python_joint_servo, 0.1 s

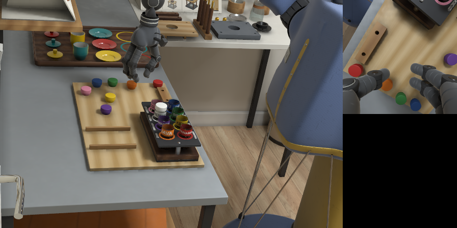R joints 122 29 -112 121 -68 19 139, 642 -54 107, 5 6 -100, 73 68 7, 39, tips 0 -31 176, 15 30 178, -15 31 178. Torso joints 508. Base. Camera 727 1701 960, -10 -86 -49, -99 4 13
arm.servo_j([2.138, 0.500, -1.949, 2.109, -1.182, 0.325, 2.424])
arm.gripper.move(0.039)
arm.move_thumb(0.000, -0.031, 0.176)
arm.move_index(0.015, 0.030, 0.178)
arm.move_middle(-0.015, 0.031, 0.178)
torso.move(0.508)
base.move(0.000, 0.000, 0.000)

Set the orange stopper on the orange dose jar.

arm.servo_j([2.123, 0.564, -1.984, 2.108, -1.193, 0.295, 2.348])
arm.move_index(0.015, 0.031, 0.178)
